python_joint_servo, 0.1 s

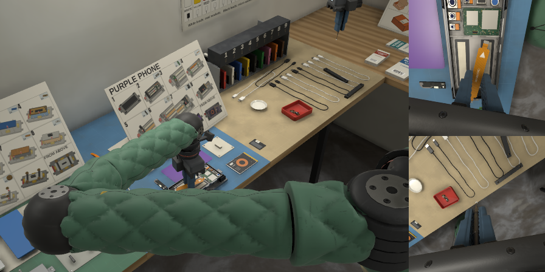R joints 124 71 -123 104 -80 87 48, 714 -527 304, 0 0 -100, -32 -95 0, 9. L joints 86 51 -106 118 78 -74 -29, 654 201 48, 0 0 -100, -99 14 0, 15. Torso joints 738. Base. Camera -92 758 994, 59 -49 -64, -64 -77 0
right.servo_j([2.167, 1.238, -2.143, 1.820, -1.395, 1.517, 0.846])
right.gripper.move(0.009)
left.servo_j([1.507, 0.883, -1.854, 2.056, 1.365, -1.290, -0.506])
left.gripper.move(0.015)
torso.move(0.738)
base.move(0.000, 0.000, 0.000)

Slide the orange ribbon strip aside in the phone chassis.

right.gripper.move(0.000)
left.servo_j([1.491, 0.875, -1.836, 2.049, 1.375, -1.272, -0.422])
left.gripper.move(0.013)
